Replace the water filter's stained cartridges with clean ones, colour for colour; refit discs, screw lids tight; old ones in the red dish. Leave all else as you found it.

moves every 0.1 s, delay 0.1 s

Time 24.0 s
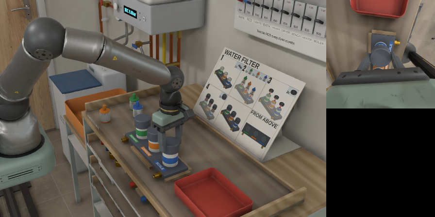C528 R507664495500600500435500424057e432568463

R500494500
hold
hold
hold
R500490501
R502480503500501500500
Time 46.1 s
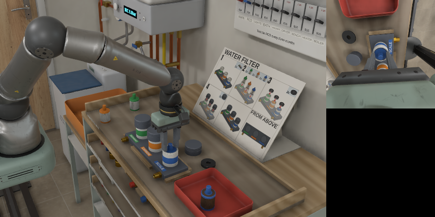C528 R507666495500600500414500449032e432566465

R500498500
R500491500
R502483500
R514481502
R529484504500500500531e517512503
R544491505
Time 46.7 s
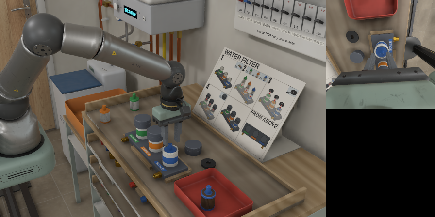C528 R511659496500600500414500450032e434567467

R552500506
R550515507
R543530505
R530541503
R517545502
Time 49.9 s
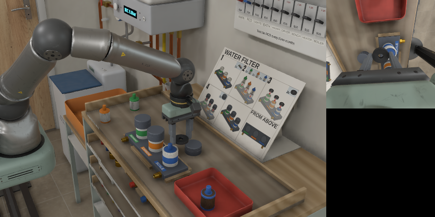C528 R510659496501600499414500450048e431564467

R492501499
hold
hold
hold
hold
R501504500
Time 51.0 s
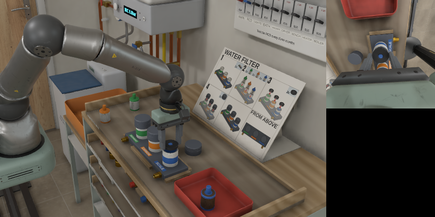C528 R507665495500600500414500449048e432566466

R500504500
R500501500500500500515
hold
hold
hold
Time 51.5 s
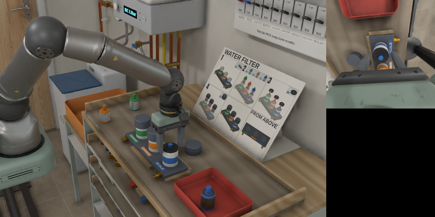C528 R507666495500600500414500449063e432566466

R500499500
R500492500
R501485501e496497499
R506484507
R513487515500500500511
R523491527
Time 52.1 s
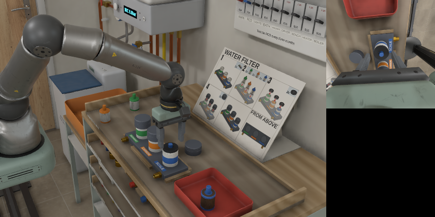C528 R509660497500600500414500449063e433565467

R531497535
R534507538
R531515536
R523526527
R514533516e522524507
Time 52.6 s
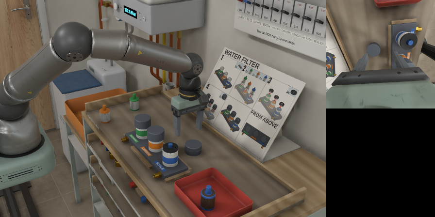C528 R525663516500600500414500449074e450576478

R506527507
R502516502
hold
hold
hold
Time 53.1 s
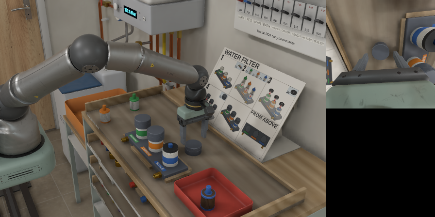C528 R528673519500600500414500449074e454581479

R500500500
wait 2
R500512500
R500522500
R500522500
R499516500
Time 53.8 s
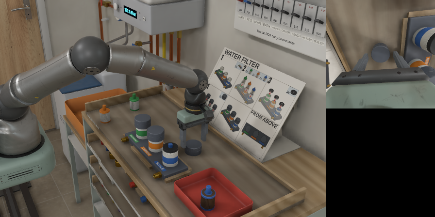C528 R528679519500600500414500449074e456584479

R500508500
R500502500500500500460
R500500500500500500460
R500500500500500500460
R500500500500500500490
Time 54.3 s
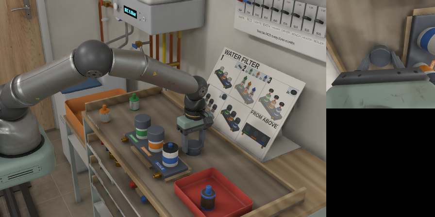C528 R528682519500600500414500449057e456585479

R500498500500500500490
R500488500500499500490
R499474499
R495457494500498500500
R489448487500494500500e476475489
R478454475500488501500
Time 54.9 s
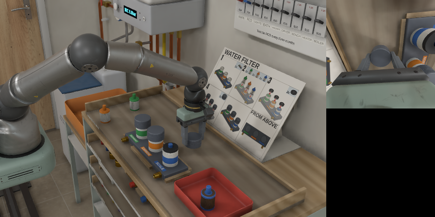C528 R526668517501600500415500447057e449576477

R469469464500484501500
R464485459501481501500
R465496460501481501500
R475500471500487500500
R487500485500493500500
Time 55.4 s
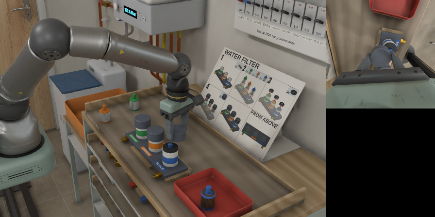C528 R509657498500600500436500423057e430566464

R495500494
hold
hold
hold
hold
R500505500e502504497
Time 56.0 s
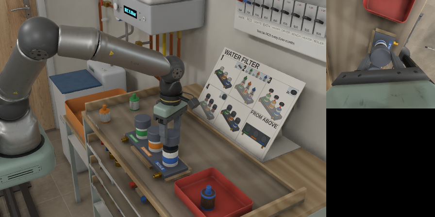C528 R507657495500600500439500421057e429566463

R499510499e504506496
R499514499
R500514500
R501512500
R500509500500504500500
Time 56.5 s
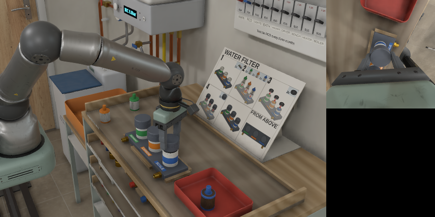C528 R507663495500600500439500421057e431569461

R500505500500525500500
R500502500499547500500
R500501500500557500500e500486519
R500501500500558500500
R500501500500558500500
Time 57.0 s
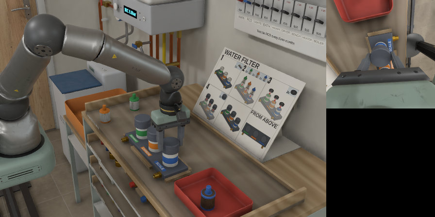C528 R507665495500600500402500480057e432563470

R500501500500559500500e500490520
R500501500500559500500
R500501500500559500500
R500501500500559501500
R500501500500559501500e502494517
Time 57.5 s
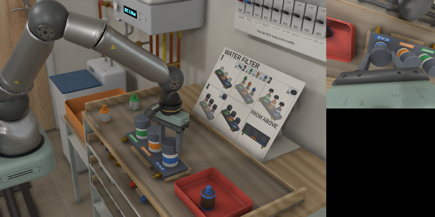C528 R507665495500600500439500579057e432557481

R500501500500558500500
R500501500500558500500
R500501500500559501500
R500501500500559500500e502497515
R500501500500559500500
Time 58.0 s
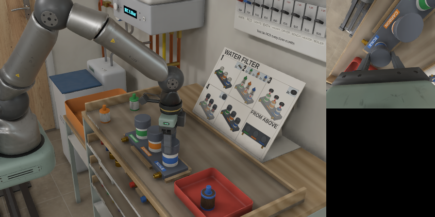C528 R507665495500600500545500589057e433555491

R500501499500559500500
R500501500500559500500
R500501500500558500500
R500501500500558500500e501499512
R500501499500559500500
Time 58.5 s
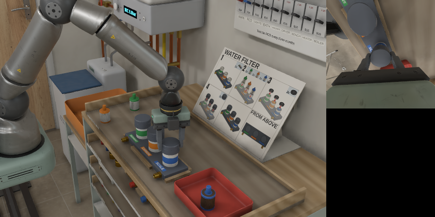C528 R507665495500600500600500498057e434554500

R500501499500559500500
R500501500500559500500
R500501500500559500500
R500501500500554500500
R500500499500533500500e501500506
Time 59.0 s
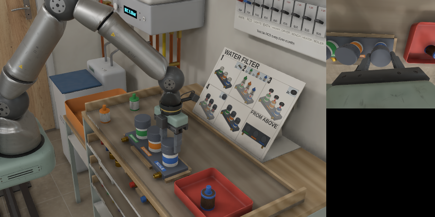C528 R507665495500600500542500409057e435554508

R500501499500512500511
hold
R500500500
hold
R500500500500495500500
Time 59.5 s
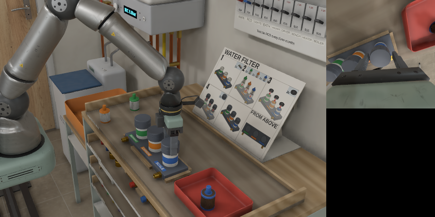C528 R507665495500600500523500403068e435554508

R500500500500475500500
R500500500500453500500
R500500500500443500500
R500500500500441500500e497500482
R500500500500441500500
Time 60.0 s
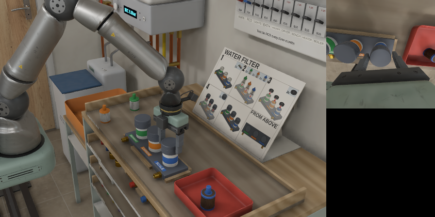C528 R507665495500600500581500442068e434554502

R500500500500442500500
R500500501500441500500
R500500500500441500500
R500500500500441500500e498503481
R500501500500441500500
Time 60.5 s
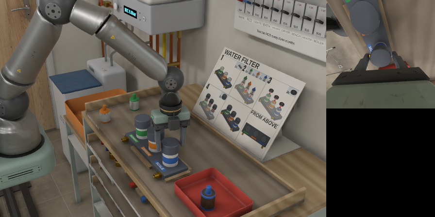C528 R507665495500600500588500548068e433554494

R500500499500442500500
R500500500500442501500
R500500500500442501500
R500500500500441500500e499505480
R500500500500441500500
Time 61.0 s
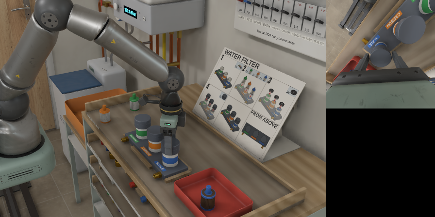C528 R507665495500600500495500600068e432557484

R500500500500442500500
R500501500500442500500
R499500500500441500500e499510478
R500500500500441500500
R500500500500442500500
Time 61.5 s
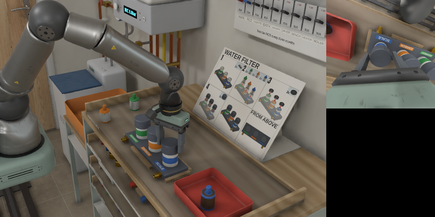C528 R507665495500600500408500538068e432561473

R500500500500442500500
R500501500500446500500e501513479
R500500500500466500500
R500500500500488500460
R500500500500499500460
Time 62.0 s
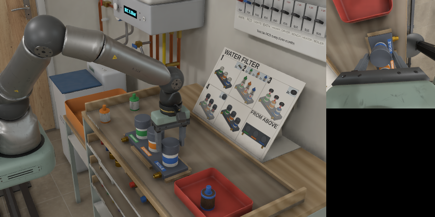C528 R507665495500600500411500455064e432566466

R500501500500501500490
R500501500500500500490
R500501500500500500490
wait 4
R500501500500525500500
R500501500500550500500
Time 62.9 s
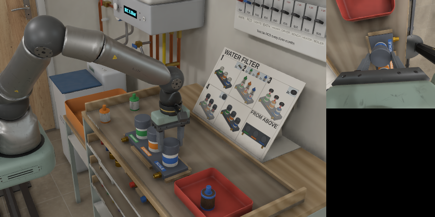C528 R507665495500600500405500469057e432564467

R500501500500559500500e500489520
R500501500500559500500
R500501500500559500500
R500501500500559500500
R500501500500559500500e501493518
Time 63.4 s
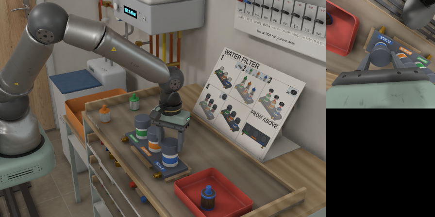C528 R507665495500600500423500564057e432558479

R500501500500559500500
R500501500500559500500
R500501500500558500500
R500501500500558500500
R500501500500559500500e501496514
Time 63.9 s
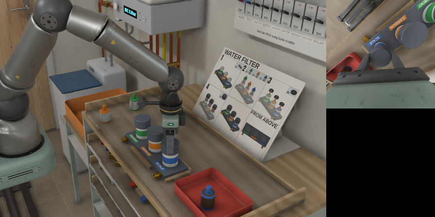C528 R507665495500600500535500594057e433555490

R500501500500559500500
R500501500500559500500
R500501500500559500500
R500501500500558500500
R500501500500558500500e501499513
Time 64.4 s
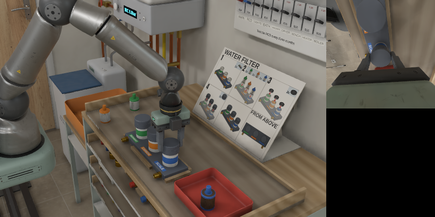C528 R507665495500600500598500520057e434554498

R500500499500559500500
R500500499500559500500
R500500500500559500500
R500500500500559500500e502500514
R500500500500554500500
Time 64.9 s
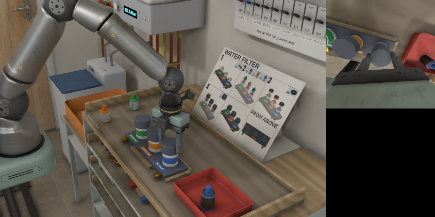C528 R507665495500600500561500421057e435554506

R500500500500534500500
R500500500500512500510
hold
hold
hold
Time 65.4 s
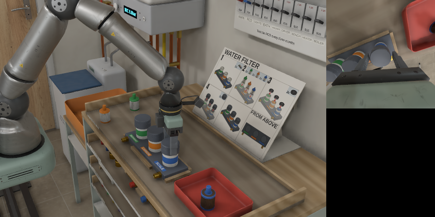C528 R507665495500600500523500403067e435554509

R500500500500496500500
R500500500500475500500
R500500500500453500500
R500500499500443500500e498500483
R500500500500441500500
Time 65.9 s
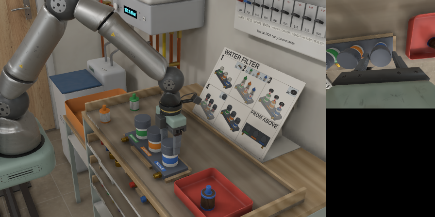C528 R507665495500600500566500425067e434554504

R500500500500441500500
R500500500500441500500
R500500500500442500500e498501482
R500500500500442500500
R500501500500441500500
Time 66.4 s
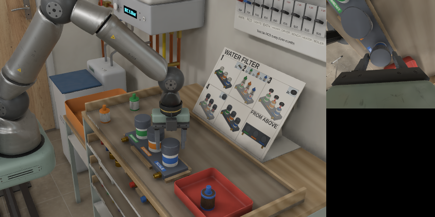C528 R507665495500600500596500527067e433554495

R500501500500441500500
R500500500500441500500
R500500500500441500500e498504481
R500500500500442500500
R500500499500442500500
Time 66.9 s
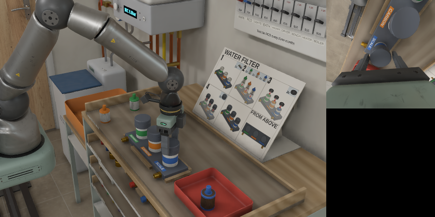C528 R507665495500600500517500599067e432556486

R500500501500441500500
R500500500500441500500e499508479
R500500500500442500500
R500500500500442500500
R500500501500441500500e500510479
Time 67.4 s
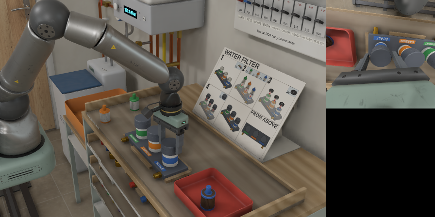C528 R507665495500600500419500559067e432560476

R500500500500445500500
R500500499500466500500
R500501500500489500460
R500500500500499500460
R500500500500501500460
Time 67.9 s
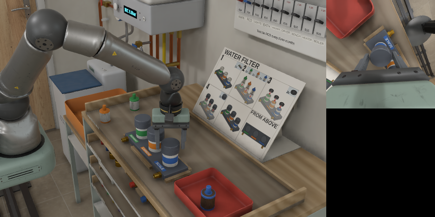C528 R507665495500600500400500498057e432563470

R500500500500500500490
R500500500500504500490
R500500500500525500490
R500500500500547500500e500492516
R500500500500557500500
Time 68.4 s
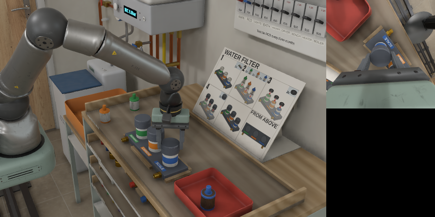C528 R507665495500600500403500524057e432561474

R500500500500559500500
R500500500500559500500e502492519
R500500500500559500500
R500500500500559501500
R500500500500558501500
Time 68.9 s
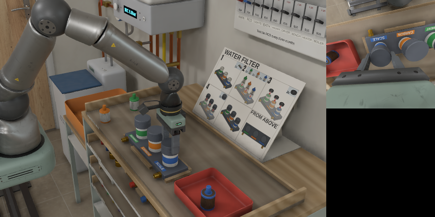C528 R507665495500600500480500598057e433556485

R500500500500559500500e501496515
R500500500500559500500
R500500500500559500500
R500500500500558500500
R500500500500558500500
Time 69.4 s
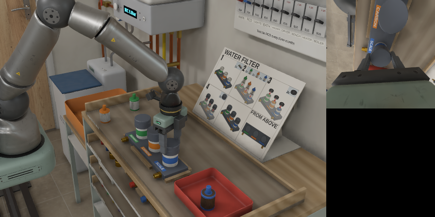C528 R507665495500600500580500561057e433554495

R500500500500559500500e501499514
R500500500500559500500
R500500500500559500500
R500500500500558500500
R500500500500558500500
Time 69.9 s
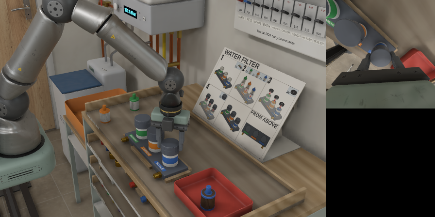C528 R507666495500600500584500445057e434554503

R500500500500559500500e502500513
R500500500500555500500
R500500500500534500500
hold
hold
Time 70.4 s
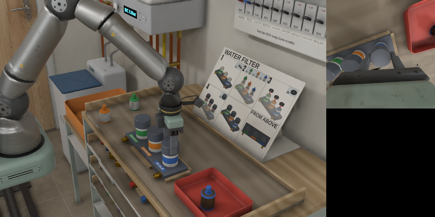C528 R507666495500600500524500403057e435554509

R500500500500500500500
R500500500500500500511
hold
hold
hold
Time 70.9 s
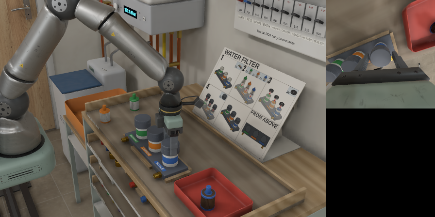C528 R507666495500600500524500403068e435554509

R500500500500496500500
R500500500500475500500
R500500499500454500500
R500500499500444500500
R500500500500442500500e498500482
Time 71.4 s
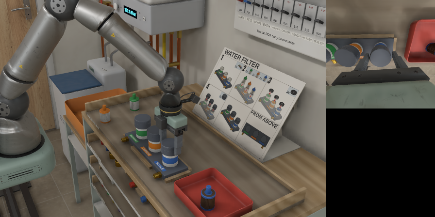C528 R507666495500600500573500432068e435554505

R500500500500442500500
R500500500500442500500
R500500501500442500500
R499500500500442500500e498502483
R499500500500442500500
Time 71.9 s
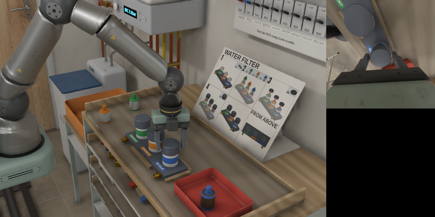C528 R507666495500600500593500536068e433554496

R500500500500443500500
R500500500500442500500
R500500500500442500500e499504481
R500500500500442500500
R501500500500442500500
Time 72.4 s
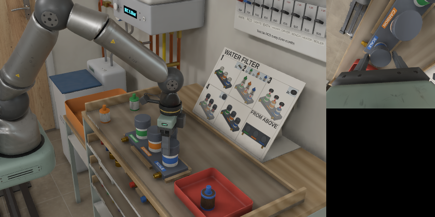C528 R507666495500600500509500600068e432556486

R500500500500442500500
R500500500500442500500e499507480
R500501500500443500500
R500500500500443500500
R500500500500442500500e499510479
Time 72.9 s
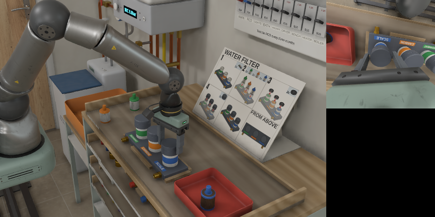C528 R507666495500600500415500553068e432560476

R500500500500446500500
R500500499500467500500
R500500500500488500460
R500500501500498500460
R500500500500501500460
